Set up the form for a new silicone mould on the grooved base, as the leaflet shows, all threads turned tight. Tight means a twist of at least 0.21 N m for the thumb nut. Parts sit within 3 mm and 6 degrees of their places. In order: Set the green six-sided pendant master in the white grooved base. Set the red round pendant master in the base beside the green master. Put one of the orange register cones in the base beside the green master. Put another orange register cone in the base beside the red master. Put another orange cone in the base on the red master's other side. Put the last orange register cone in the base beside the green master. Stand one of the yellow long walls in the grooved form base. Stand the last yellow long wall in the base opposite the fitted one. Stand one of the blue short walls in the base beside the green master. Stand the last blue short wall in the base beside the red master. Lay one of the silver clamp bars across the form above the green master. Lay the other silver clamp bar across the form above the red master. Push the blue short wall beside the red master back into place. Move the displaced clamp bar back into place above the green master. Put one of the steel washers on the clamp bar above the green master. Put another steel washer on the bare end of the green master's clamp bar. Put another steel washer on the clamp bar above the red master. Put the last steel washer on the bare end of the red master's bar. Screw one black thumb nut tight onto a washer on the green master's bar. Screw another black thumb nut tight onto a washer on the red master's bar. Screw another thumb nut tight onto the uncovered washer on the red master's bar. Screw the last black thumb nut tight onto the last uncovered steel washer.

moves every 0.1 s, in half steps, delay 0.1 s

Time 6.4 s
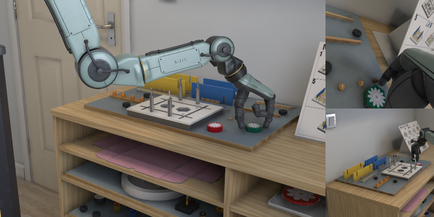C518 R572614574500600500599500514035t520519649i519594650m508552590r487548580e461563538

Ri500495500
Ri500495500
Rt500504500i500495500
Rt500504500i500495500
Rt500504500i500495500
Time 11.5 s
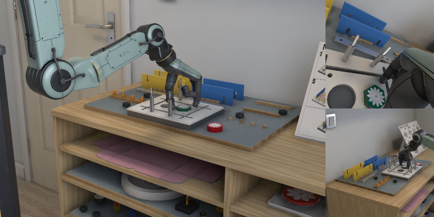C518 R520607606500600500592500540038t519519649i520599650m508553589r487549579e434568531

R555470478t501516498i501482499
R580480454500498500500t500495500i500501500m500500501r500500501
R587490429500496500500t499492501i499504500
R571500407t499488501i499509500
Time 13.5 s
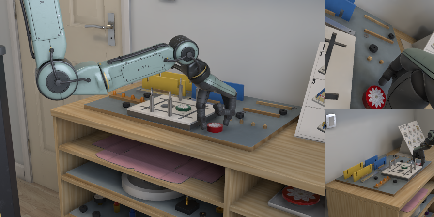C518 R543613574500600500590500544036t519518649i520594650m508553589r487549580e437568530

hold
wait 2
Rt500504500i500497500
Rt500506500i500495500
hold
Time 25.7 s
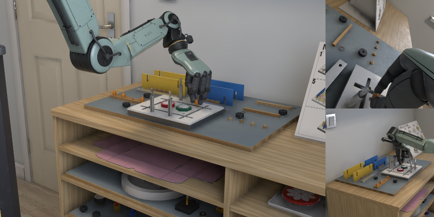C518 R531606610500600500569500428000t519543648i522570650m508554576r487552567e455559561

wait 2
R500502500
Re500492500
Re499480497
Re499472497
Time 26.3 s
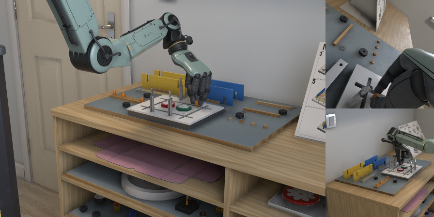C518 R531606610500600500569500428000t519543648i522570650m508554576r487552567e455557561

Re499470497
Re499468497
Re498468499
Re500472500
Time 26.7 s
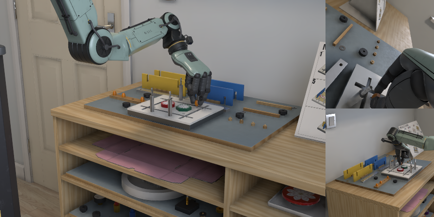C518 R531606610500600500569500428000t519543648i522570650m508554576r487552567e455550561

R500498500e500478500
Re500488500
hold
hold
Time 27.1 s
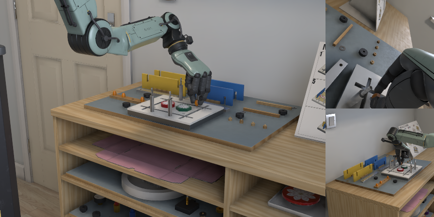C518 R531606610500600500569500428000t519543648i522570650m508554576r487552567e455547561

hold
R503502499
R503506499
R502508501
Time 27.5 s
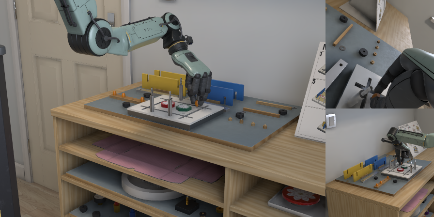C518 R531607610500600500569500428000t519543648i522570650m508554576r487552567e455547561

R500508500
R500508500
R500508500
hold
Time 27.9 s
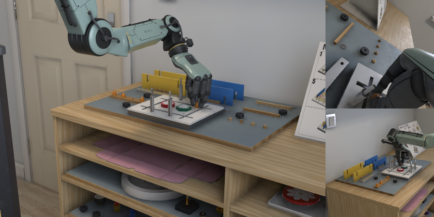C518 R531609610500600500569500428000t519543648i522570650m508554576r487552567e455547561

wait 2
Rt502507498i501494498
Rt501502499i500498499
Rt500499500i500501500
hold
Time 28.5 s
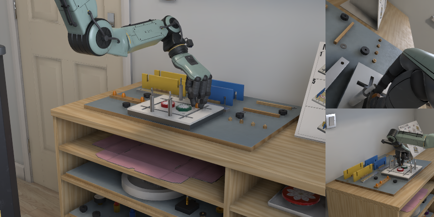C518 R531609610500600500569500428001t520542649i522570650m508554576r487552567e455547561

Rt500499500i500501500
Ri500501500
Rt500497500i500503500
Rt500493500i499506500m500499503r500498503
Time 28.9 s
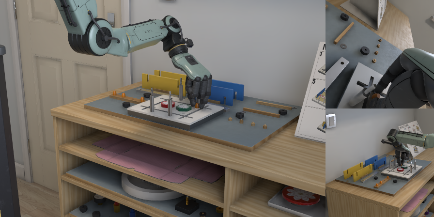C518 R531609610500600500569500428003t519541649i522572650m508554576r487552567e455547561

Rt500494500i499505500m500497505r500497507
Rm500499509r500497508
R500498500t500499500m500500505r500498508
R500484500i499501500m500500503
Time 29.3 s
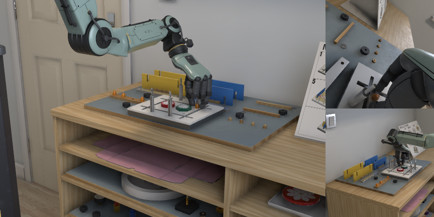C518 R531609610500600500569500428011t519535649i521577650m508552583r487549575e455547561

R497470501500498500500m500500503r500500504
R485462508500484500500
R467460517500466500500m500500503
R452468525500452500500m500500503
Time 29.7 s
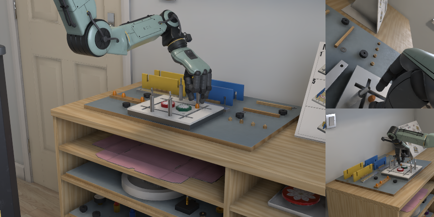C518 R529602612500600500575500434012t519534649i520578650m508552586r487548579e451549558

R442482530500442500500
R439492533500436500500m500501502
R441496534500436500500
R441498534500436500500
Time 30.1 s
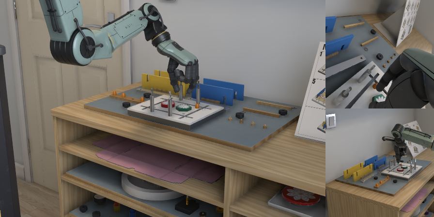C518 R517598618500600500597500474012t519534649i520578650m508552589r487548580e441553548

R439500533502436501500
R439504533502436501500
R439506533502436501500
R441506534501436503500
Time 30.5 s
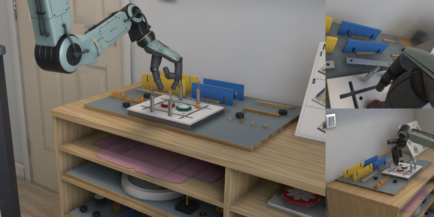C518 R505598625501600499599499517012t519534649i520578650m508552589r487548580e436555541

R441508534501436503500
R442512532502438501500
R445516529502442501500
R456518526501454503500
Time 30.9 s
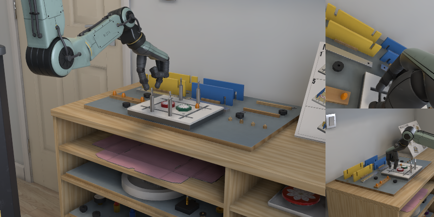C518 R492600633501600499579500561012t519534649i520578650m508552589r487548580e433555534

R469520518501468503500
R484518510501482503500
R495514503
R500506500
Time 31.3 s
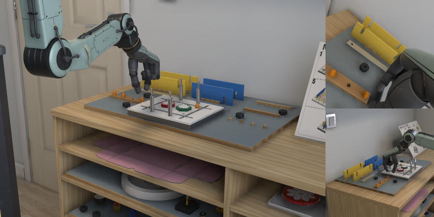C518 R485604637500600499560500580012t519534649i520578650m508552589r487548580e432556533

hold
hold
hold
R501518517
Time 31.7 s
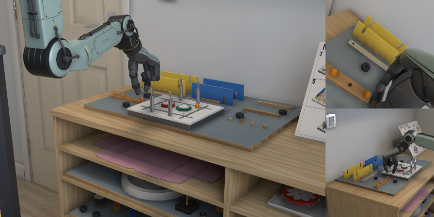C518 R485604637500600500560500580012t519534649i520578650m508552589r487548580e432556533

R501534530
R500536521
R499528508
R500518500
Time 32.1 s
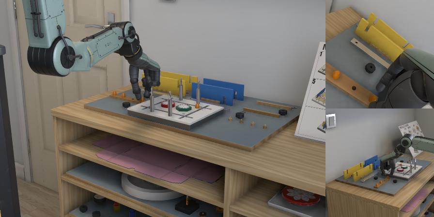C518 R485612641500600499560501580012t519534649i520578650m508552589r487548580e434555537

R501508498
R499504497
hold
hold
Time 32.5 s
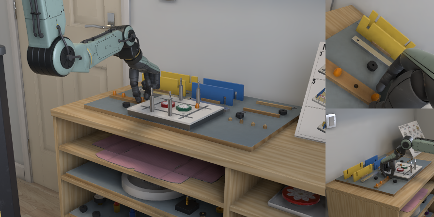C518 R485613641500600500560500580012t519534649i520578650m508552589r487548580e434555536

R500500500
Rt500502500i500499500
Rt500505500i500496500
hold
Rt500504500i500495500
Rt500504500i500495500
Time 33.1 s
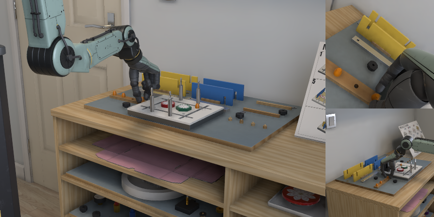C518 R485613641500600500560500580006t519539649i521575650m508552589r487548580e434555536

Rt500504500i501495500
Rt500504500i501495500
Rt500501500i500499500
Rt500504498i500496498m500500499r500500499
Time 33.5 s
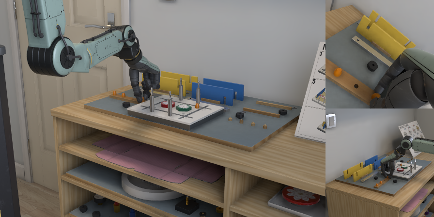C518 R485613641500600500560500580002t519541649i521571651m508552589r487548580e434555536

Rt501508497i501492497m500500496r500500496
R500500500t501510497i501490497
R500492500m500500496r500500496
R501482498m500500496r500500497
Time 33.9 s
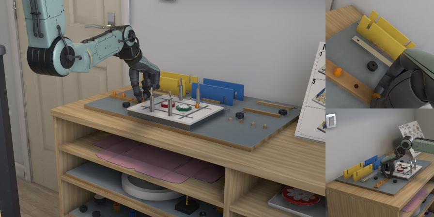C518 R485613641500600500560500580000t519542648i521569650m508553586r487548576e434555536

R501474490501508498500m500500496r500500497
R504468480501520498500m500500496r500500497
R508470463500536500500i501492497m500500496r500501497
R516476450499552502500
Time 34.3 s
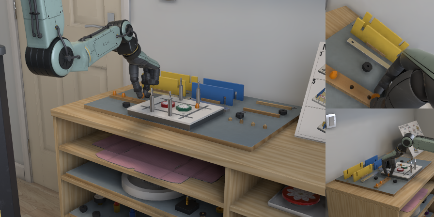C518 R485608639501600500566499575000t519542648i522569650m508553582r487549573e433556534

R524486451499562502500m500500497r500501497
R534490460500566500500m500501497r500501497
R543494470498568499500
R550498482498570499500
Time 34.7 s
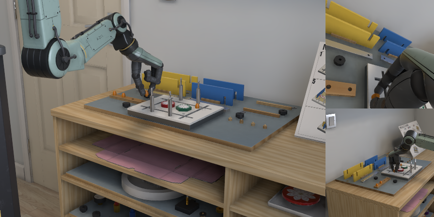C518 R491603627500600501594500533000t519542648i522569650m509553577r487550569e432556534

R556502495498568499500t502510497r499502499
R560504504498564499500
R553506511498552499500
R543510511498538499500
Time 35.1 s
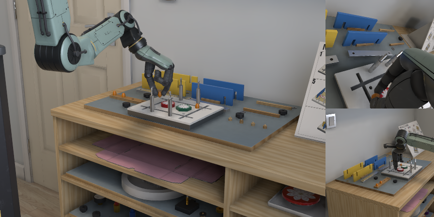C518 R504604626500600501599500484001t519542648i522569650m509554576r486552567e439553549

R523510507498520499500
R508508502
R500504500
hold
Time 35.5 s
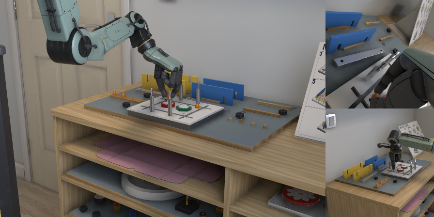C518 R508606627500600500596500471001t519542648i522569650m509554576r486552567e441552554

R500502500
hold
hold
hold
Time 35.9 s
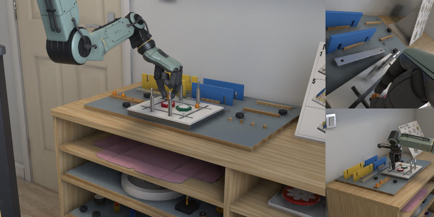C518 R508606627500600500596500471001t519542648i522569650m509554576r486552567e441552554

R500502500
R500506500
R500510500
R500510500
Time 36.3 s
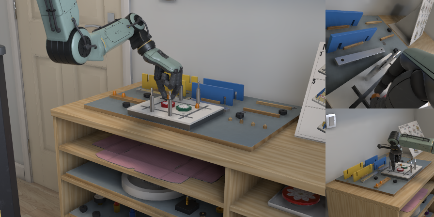C518 R508607627500600500596500471000t519542648i522569650m509554576r486552567e441552554

R500508500
R498506499
R500506500
hold
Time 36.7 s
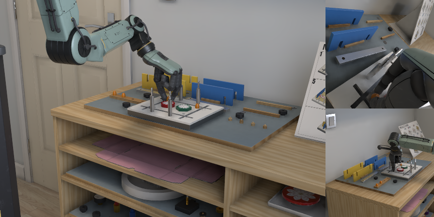C518 R508609627500600500596500471000t520542648i522569650m509554576r486552567e441552554

hold
R500500500
Rt501507498i501494498
Rt500502499i500498499
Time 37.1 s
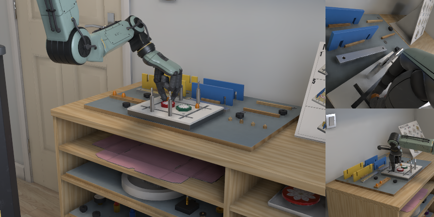C518 R508609628500600500596500471000t520542648i522569650m509554576r486552567e441552554

Rt500499500i500501500
hold
Rt500499500i500501500
Ri500501500
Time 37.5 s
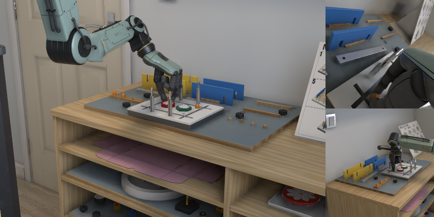C518 R508609628500600500596500471003t519541648i522571650m509554576r486552567e441552554

Rt500497500i499503500
Rt500494500i499507500m500499503r500498503
Rt500495500i499508500m500497505r501497507
Ri499507500m500499509r501497508
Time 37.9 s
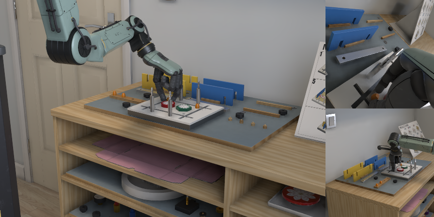C518 R508609628500600500596500471008t519537648i521575650m509553578r486551569e441552554

R500498500i499502500m499501506r501498508
R500486500i500499500m499500504
R496470499500498500500m500500503r500500504
R476460497500484500500m500500503
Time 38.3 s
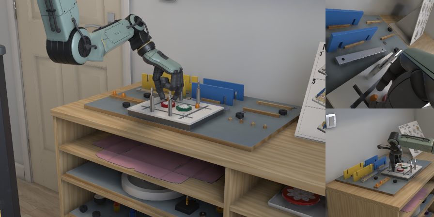C518 R508607628500600500596500471012t519535648i520579650m508552585r487548578e441552554

R451458497500468500500m500500503
R426468502500454500500m500500503
R413484508500442500500
R413496517499436502500m500501501
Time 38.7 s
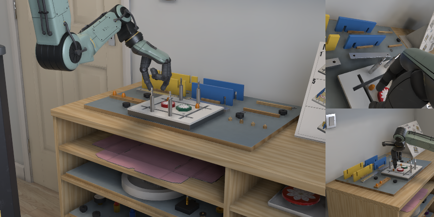C518 R493599628501600500600499505011t519535648i521578650m508552589r487549580e434555542

R418500528499436502500
R426504542499436502500
R431508552501436503500
R439510560501438503500
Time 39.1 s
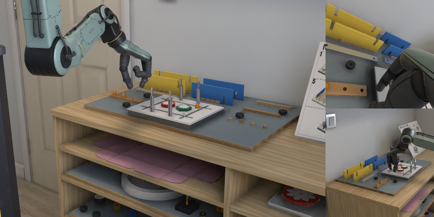C518 R476599637500600499586500552011t519535648i521578650m508553589r487549580e431555535

R448514565502442501500
R460516559502454501500
R473518546501466503500
R487516527501482503500
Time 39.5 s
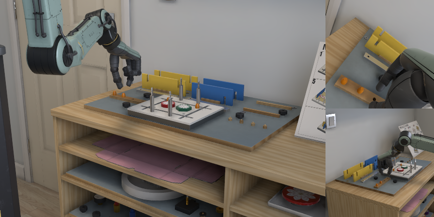C518 R468602648501600499564500577011t519535648i521578650m508553589r487549580e432555538

R497510510
R500506500
hold
hold
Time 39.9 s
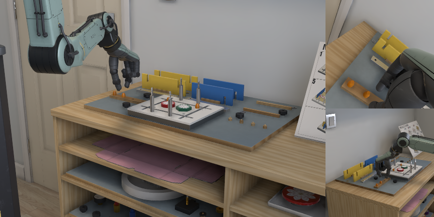C518 R467604650500600500560500580011t519535648i521578650m508553589r487549580e433555540

hold
R501518517
R501534530502498501500
R501534523
R499528508
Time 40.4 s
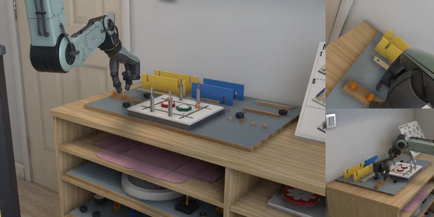C518 R467609654500600500559500580011t519535648i521578650m508553589r487549580e433554544

R498518499
R501508498
R501504498
hold
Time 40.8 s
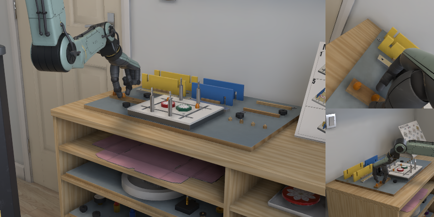C518 R467613655500600500559500580011t519535648i521578650m508553589r487549580e433554543

hold
hold
hold
Rt500504500i500497500
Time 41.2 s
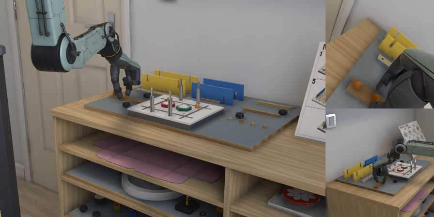C518 R467613655500600501559500580011t519535648i521578650m508553589r487549580e433555543

hold
hold
Rt500503500i500497500
Rt500503500i500497500
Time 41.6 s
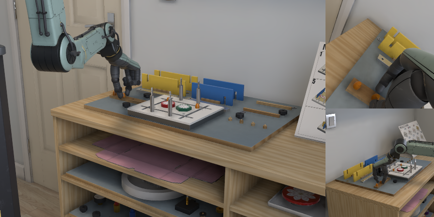C518 R467613655500600501559500580006t519539648i521575650m508553589r487549580e433555543

Ri500497500
Rt500503500i500497500
Rt500498500i500497500
Ri500496500
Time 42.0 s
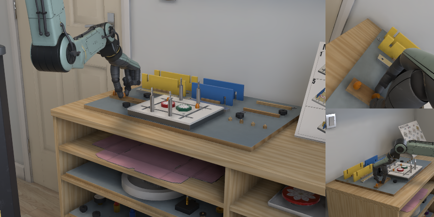C518 R467613654500600501559500580002t519540649i521571650m508553589r487549580e433555543

Ri500496500
Ri500496500
Rt500502500i500499500
Rt501506499i501496498m500500498r500500498
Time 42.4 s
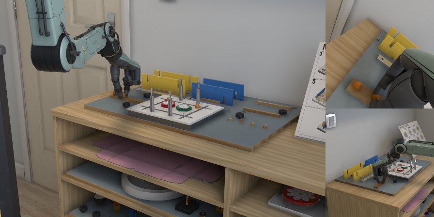C518 R467613655500600501559500580003t519538648i522569650m508553589r487549580e433554543

Rt501510498i501492497m500500496r500500496
hold
R500498500t501510497i502491497m500500496r500500496
R500492500m500500496r500500497
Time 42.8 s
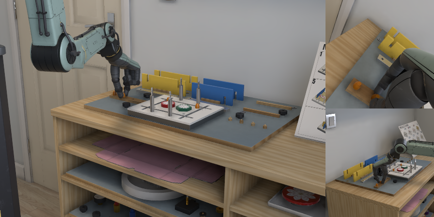C518 R467613655500600501559500580001t519541648i522568650m508553585r487549575e433555543

R501484498m500500496r500500497
R508480488500490500500i501491497m500500496r500500497
R518482476500480500500
R529484463500470500500m500500496r500501497
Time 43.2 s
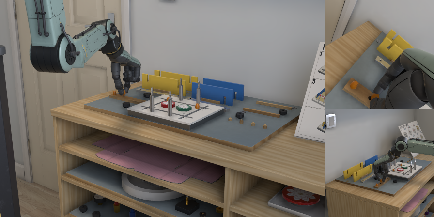C518 R469609652500600500553500585001t519541648i522568650m508553580r487549572e433555541

R533486454500462500500
R536488453500460500500
R536488453500458500500m500501498r500501498
R535490450500458500500
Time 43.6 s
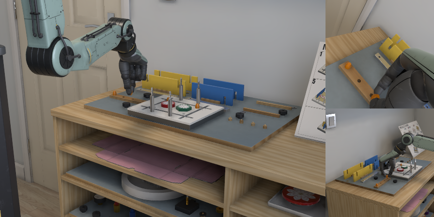C518 R476606641500600501525499597001t519541648i522568650m508553577r487550569e433555535

R537492451498458499500
R540492448498454499500m500500499r499502499
R543492444500450500500
R544492440500448500500
